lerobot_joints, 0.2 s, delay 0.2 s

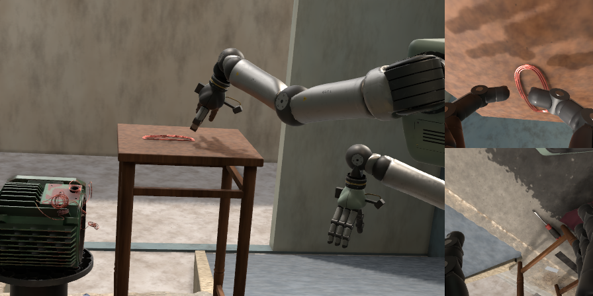R joints -15 -9 5 121 -26 -107 -71, 362 -200 402, 0 0 -100, 0 100 0, 126, tips 0 -75 145, 23 74 147, 0 74 147, -23 74 147. L joints 68 -13 -22 40 -16 -84 -24, 807 -4 664, 43 6 -90, -41 90 -13, 19, tips 0 19 129, 23 -103 129, 0 -17 131, -23 -102 130. Torso joints 397. Camera -406 1581 1064, 56 -80 -22, -81 -59 8
{"right_j1.pos": -14.8, "right_j2.pos": -8.7, "right_j3.pos": 4.6, "right_j4.pos": 120.6, "right_j5.pos": -26.3, "right_j6.pos": -106.6, "right_j7.pos": -71.4, "right_grip.pos": 100, "right_thumb_x.pos": 0.0, "right_thumb_y.pos": -75.3, "right_thumb_z.pos": 145.1, "right_index_x.pos": 23.0, "right_index_y.pos": 73.6, "right_index_z.pos": 146.7, "right_middle_x.pos": 0.0, "right_middle_y.pos": 73.6, "right_middle_z.pos": 146.7, "right_ring_x.pos": -23.0, "right_ring_y.pos": 73.6, "right_ring_z.pos": 146.7, "left_j1.pos": 67.5, "left_j2.pos": -13.4, "left_j3.pos": -21.9, "left_j4.pos": 39.5, "left_j5.pos": -16.2, "left_j6.pos": -84.0, "left_j7.pos": -23.7, "left_grip.pos": 15, "left_thumb_x.pos": 0.0, "left_thumb_y.pos": 19.3, "left_thumb_z.pos": 128.7, "left_index_x.pos": 23.0, "left_index_y.pos": -102.7, "left_index_z.pos": 129.0, "left_middle_x.pos": 0.0, "left_middle_y.pos": -17.4, "left_middle_z.pos": 130.7, "left_ring_x.pos": -23.0, "left_ring_y.pos": -102.3, "left_ring_z.pos": 129.5, "t1.pos": 396.8}

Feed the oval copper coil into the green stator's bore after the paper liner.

{"right_j1.pos": -14.8, "right_j2.pos": -8.7, "right_j3.pos": 4.6, "right_j4.pos": 120.6, "right_j5.pos": -26.3, "right_j6.pos": -106.6, "right_j7.pos": -71.4, "right_grip.pos": 100, "right_thumb_x.pos": 0.0, "right_thumb_y.pos": -75.3, "right_thumb_z.pos": 145.1, "right_index_x.pos": 23.0, "right_index_y.pos": 73.6, "right_index_z.pos": 146.8, "right_middle_x.pos": 0.0, "right_middle_y.pos": 73.6, "right_middle_z.pos": 146.8, "right_ring_x.pos": -23.0, "right_ring_y.pos": 73.6, "right_ring_z.pos": 146.8, "left_j1.pos": 71.1, "left_j2.pos": -14.5, "left_j3.pos": -23.8, "left_j4.pos": 27.3, "left_j5.pos": -13.6, "left_j6.pos": -74.2, "left_j7.pos": -26.1, "left_grip.pos": 15, "left_thumb_x.pos": 0.0, "left_thumb_y.pos": 19.1, "left_thumb_z.pos": 128.7, "left_index_x.pos": 23.0, "left_index_y.pos": -103.2, "left_index_z.pos": 128.2, "left_middle_x.pos": 0.0, "left_middle_y.pos": -17.5, "left_middle_z.pos": 130.7, "left_ring_x.pos": -23.0, "left_ring_y.pos": -102.9, "left_ring_z.pos": 129.2, "t1.pos": 396.8}
